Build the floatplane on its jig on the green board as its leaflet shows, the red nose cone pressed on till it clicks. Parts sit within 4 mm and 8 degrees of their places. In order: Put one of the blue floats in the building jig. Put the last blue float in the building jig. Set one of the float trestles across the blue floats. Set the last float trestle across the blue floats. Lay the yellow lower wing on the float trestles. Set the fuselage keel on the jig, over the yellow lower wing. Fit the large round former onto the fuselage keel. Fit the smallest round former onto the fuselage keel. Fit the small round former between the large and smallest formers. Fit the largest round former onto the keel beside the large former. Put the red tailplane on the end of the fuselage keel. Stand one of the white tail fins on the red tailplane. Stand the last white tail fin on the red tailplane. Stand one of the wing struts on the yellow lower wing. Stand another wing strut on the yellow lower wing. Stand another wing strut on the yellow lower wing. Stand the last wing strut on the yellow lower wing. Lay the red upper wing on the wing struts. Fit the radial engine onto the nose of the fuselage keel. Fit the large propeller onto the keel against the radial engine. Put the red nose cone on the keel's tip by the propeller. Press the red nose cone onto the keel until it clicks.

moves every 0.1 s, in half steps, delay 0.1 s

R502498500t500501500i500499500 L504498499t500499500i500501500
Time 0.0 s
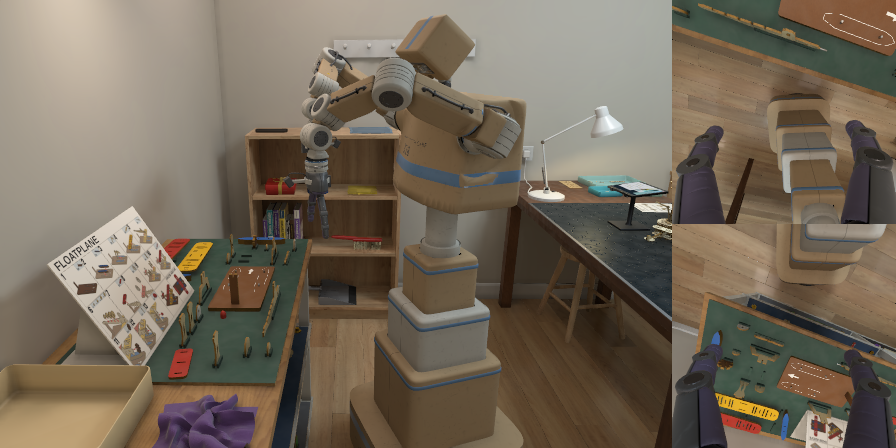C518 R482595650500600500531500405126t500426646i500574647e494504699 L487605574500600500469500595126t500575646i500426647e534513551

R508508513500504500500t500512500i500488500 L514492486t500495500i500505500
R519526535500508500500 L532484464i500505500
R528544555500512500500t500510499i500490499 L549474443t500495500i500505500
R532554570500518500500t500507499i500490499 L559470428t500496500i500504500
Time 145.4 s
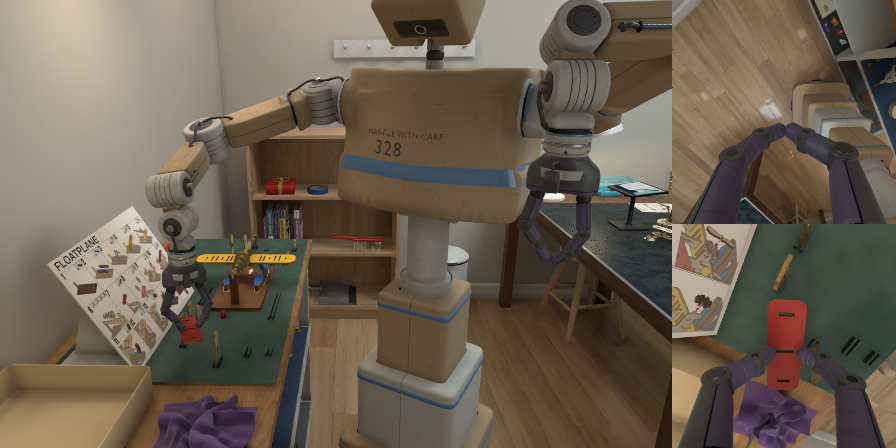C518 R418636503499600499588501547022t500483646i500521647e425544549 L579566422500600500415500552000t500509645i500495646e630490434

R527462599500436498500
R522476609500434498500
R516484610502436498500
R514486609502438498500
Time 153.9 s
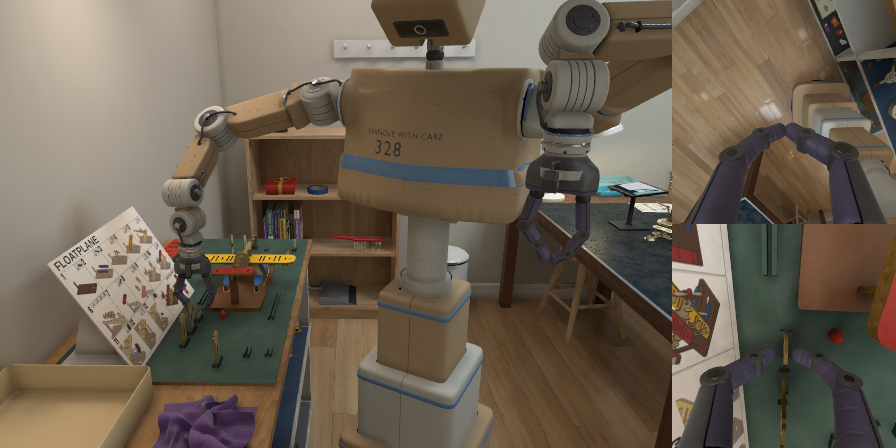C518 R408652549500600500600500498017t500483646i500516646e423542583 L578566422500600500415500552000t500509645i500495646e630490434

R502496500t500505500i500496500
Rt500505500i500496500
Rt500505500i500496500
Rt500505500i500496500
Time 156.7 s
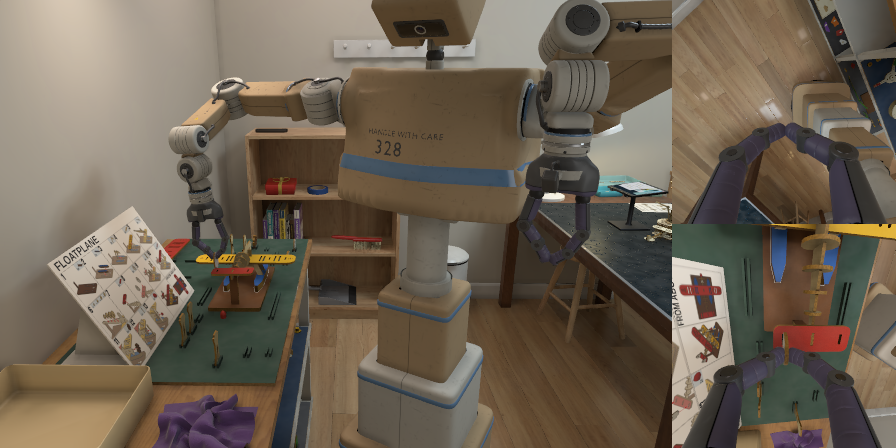C518 R417622566512599500599488498000t500495645i500509645e429524606 L578566422500600500415500552000t500509645i500495646e630490434

R502508500
R504506501
R504504501
R502504500
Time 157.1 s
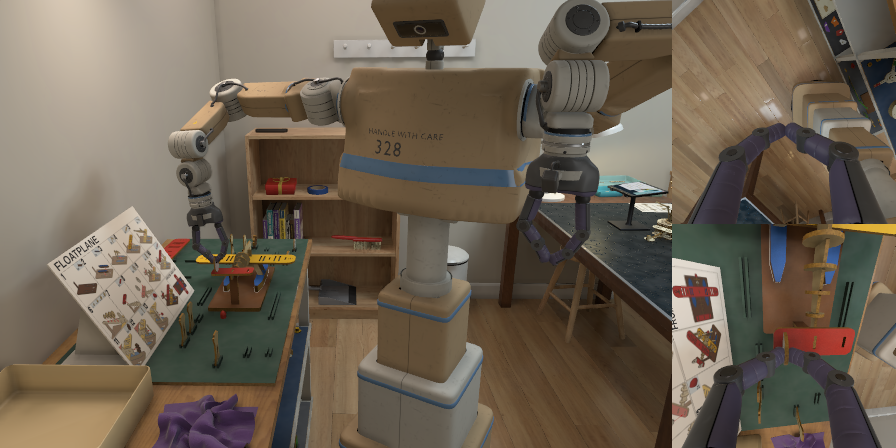C518 R418625566513599500599487497000t500495645i500509645e429525605 L578566422500600500415500552000t500509645i500495646e630490434

R504502501
R506498501t500526483i500459469
hold
R502498500
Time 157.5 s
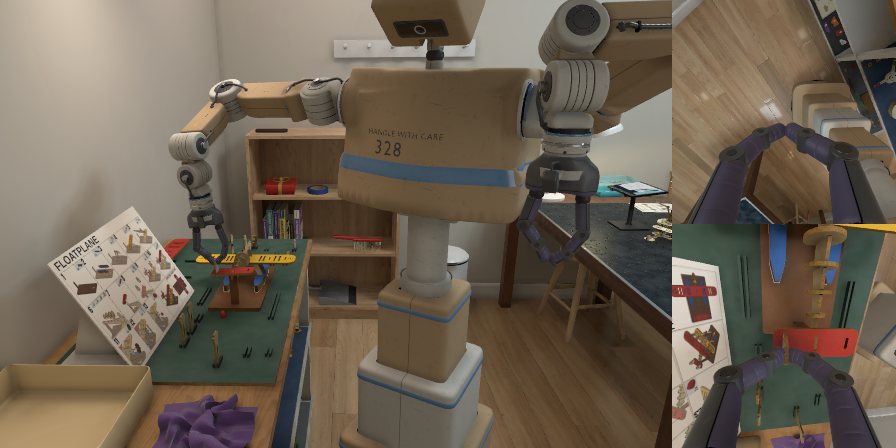C518 R418626565513599500599487497000t500495645i500509645e428525605 L578566422500600500415500552000t500509645i500495646e630490434

R500498500
R500496502
R500496502
R502500500
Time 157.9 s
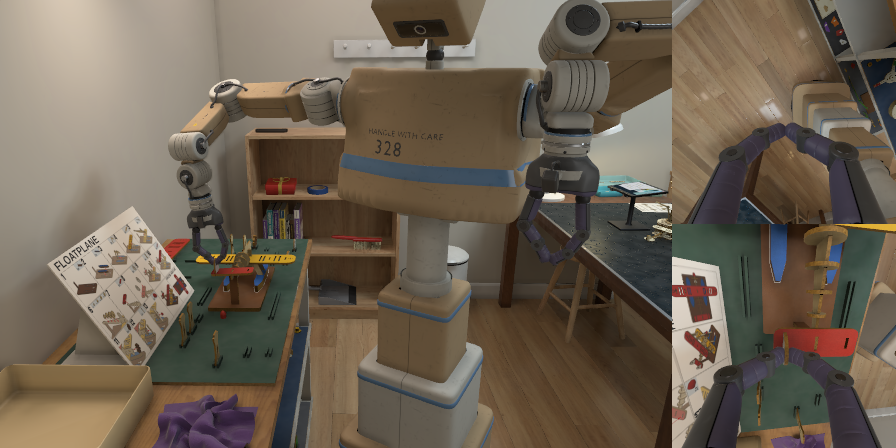C518 R417626566513599500599487497000t500495645i500509645e428525605 L578566422500600500415500552000t500509645i500495646e630490434

R504500501
R504498501
hold
hold
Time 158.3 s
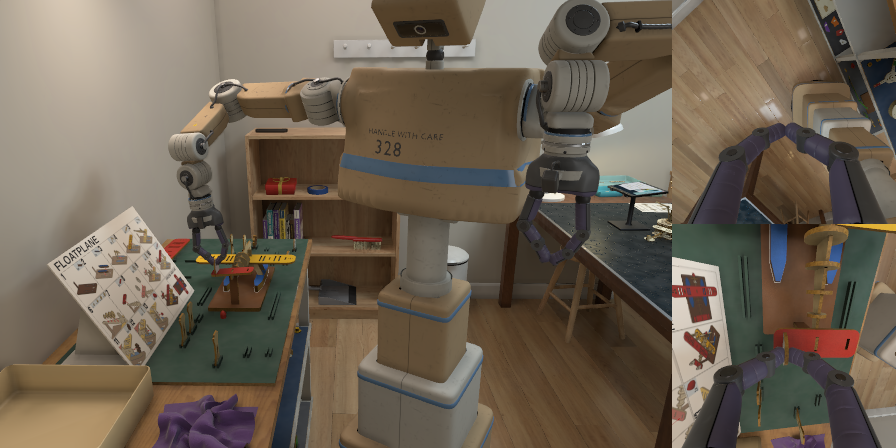C518 R417626566513599500599487497000t500495645i500509645e428526605 L578566422500600500415500552000t500509645i500495646e630490434

Rt500520488i500467479
Rt500507497i500487495
Rt500499500i500501500
Rt500497500i500503500
Rt500496499i500505499
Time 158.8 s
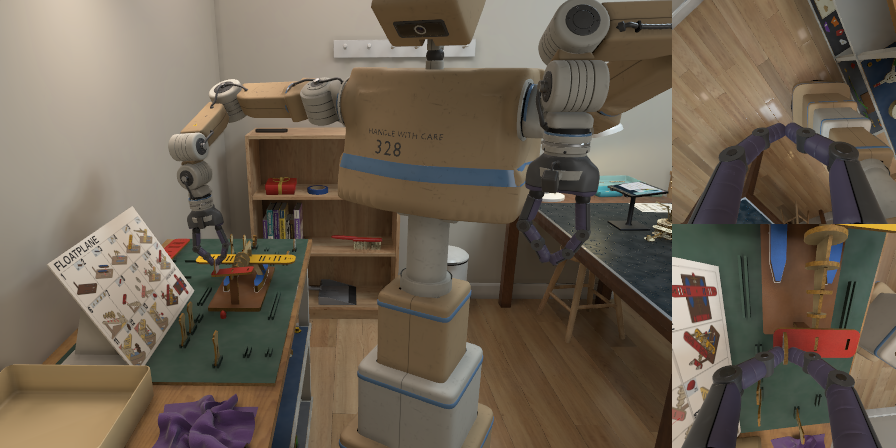C518 R418626565513599500599487497001t500493645i500510646e428526605 L578566422500600500415500552000t500509645i500495646e630490434

hold
Rt500496500i500502500
Rt500496501i500501501
R502494500t500496501
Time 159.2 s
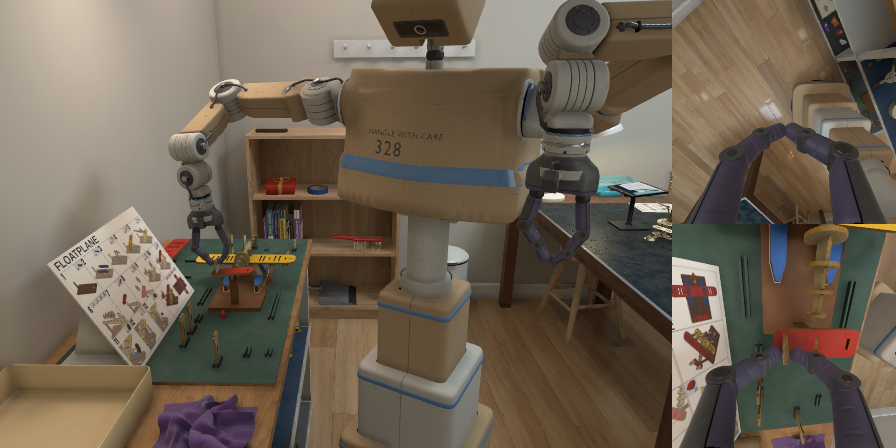C518 R418626565513599500599487497009t500488645i500514646e428526605 L578566422500600500415500552000t500509645i500495646e630490434

R500478500t500497501
R502462502
R511464506i500501500
R526476512500500502500
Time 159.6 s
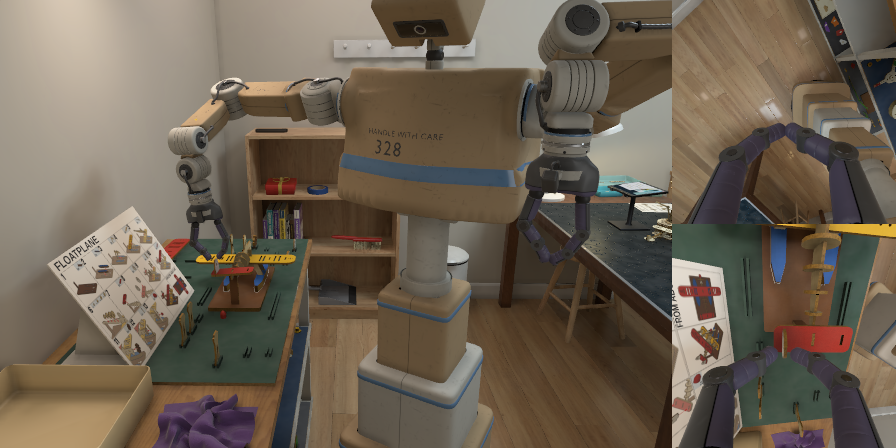C518 R417622566513599500599487497013t500485646i500514646e429524606 L578566422500600500415500552000t500509645i500495646e630490434

R550484520499500506500e521490536
R571490527499500508500e530488541
R580504530501500508500e527488536
R583522529501500508500
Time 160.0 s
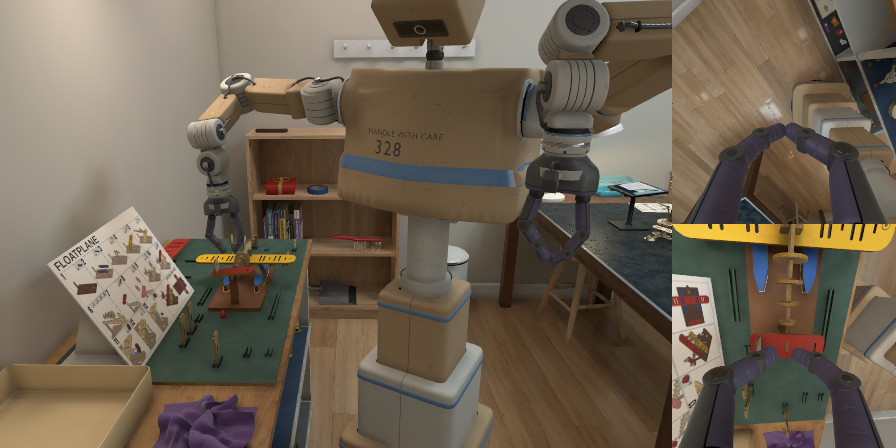C518 R429619570508600500600492497014t500485646i500515646e434521614 L578566422500600500415500552000t500509645i500495646e630490434

R579538528499500508500
R573544527499500508500
R560540521499500506500
R546530515499500504500
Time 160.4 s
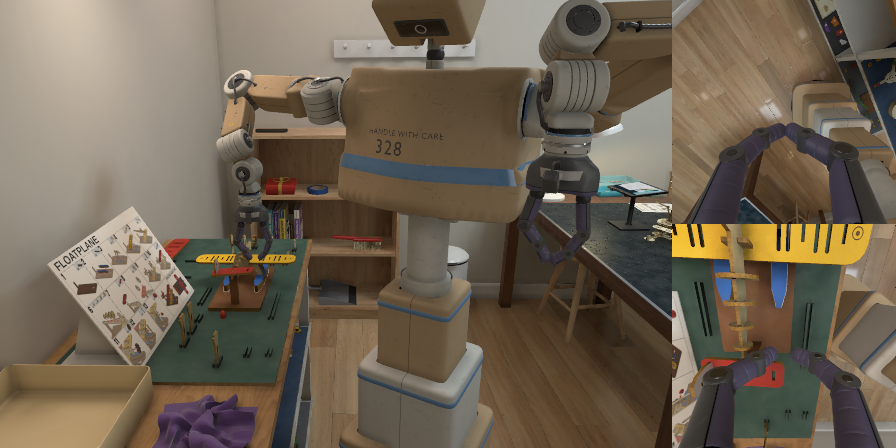C518 R443627576502600500600498497014t500485646i500515646e436520616 L578566422500600500415500552000t500509645i500495646e629489434

R527516510
R510502503500500502500
hold
hold
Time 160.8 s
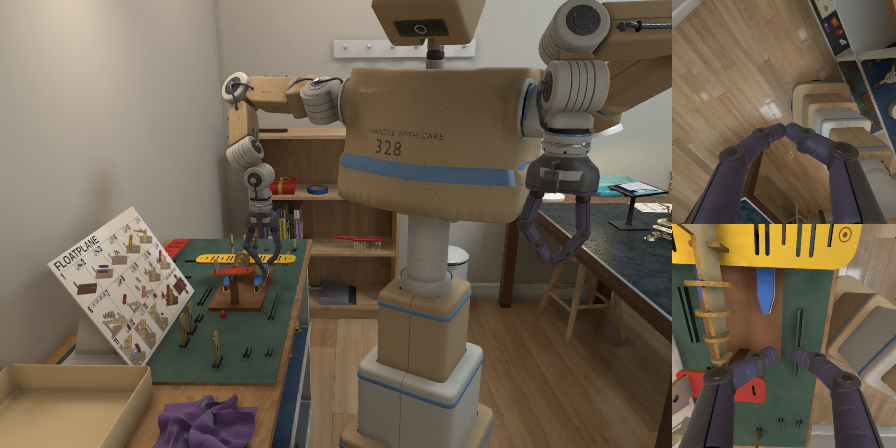C518 R449631578500600500600500497014t500485646i500515646e435522615 L578566422500600500415500552000t500509645i500495646e629489434

hold
B496498500
B489493500
B481488500
B473484500
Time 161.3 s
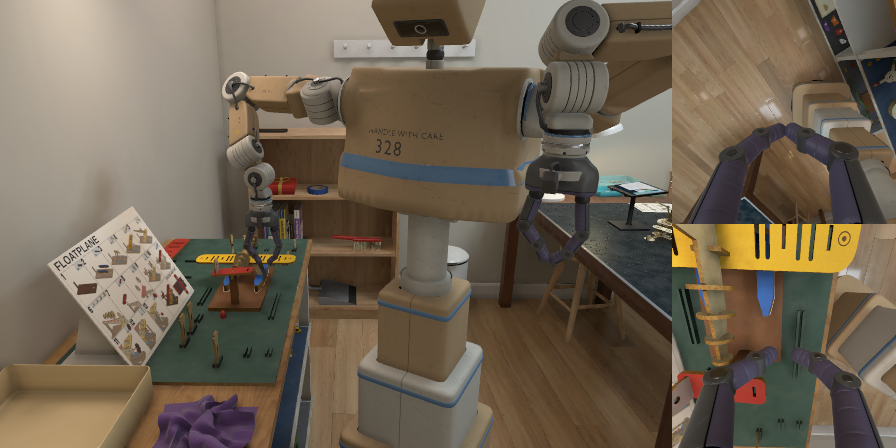C518 R449631579500600500600500497014t500485646i500515646e436522618 L579567423500600501415500552000t500509645i500495646e630489437

B467481501
B460477501
B455473500
B451471500
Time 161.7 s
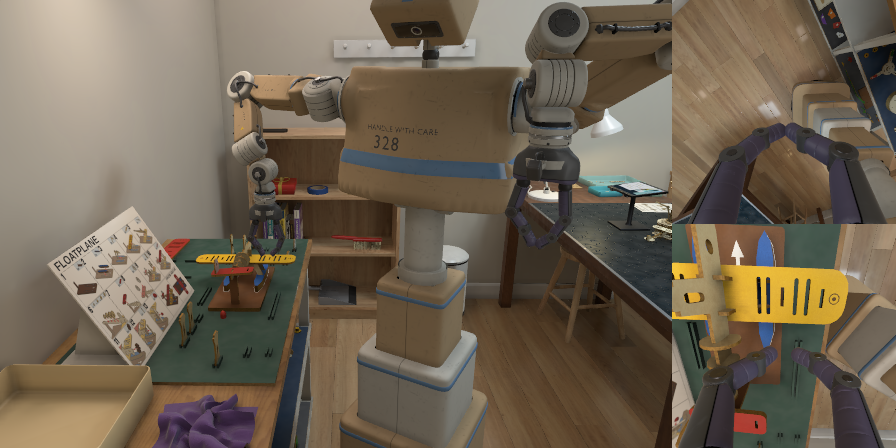C518 R449631596500600500600500497014t500485646i500515646e436521634 L579566440500600500414500552000t500509645i500495646e630489453

B448470501
B446468501
B445467501
B446468500
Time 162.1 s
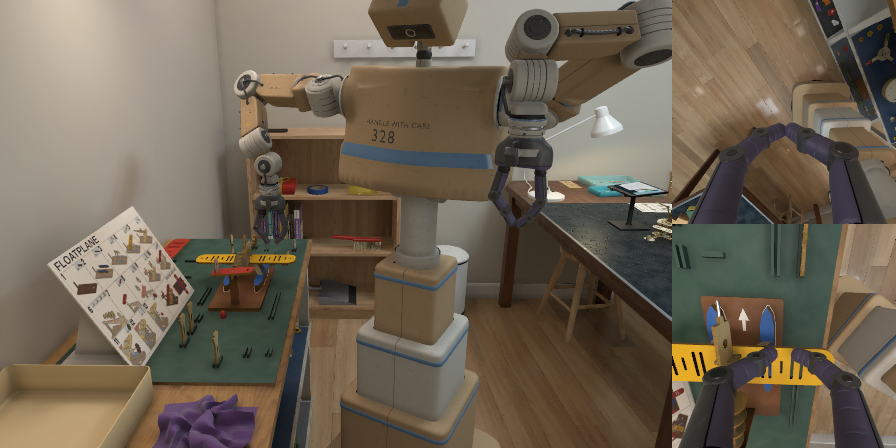C518 R449631622500600500600500498014t500485646i500515646e436522660 L579566467500600500414500552000t500509645i500495646e631489479

B447469500
B450470501
B454472501
R502498500 B460476500
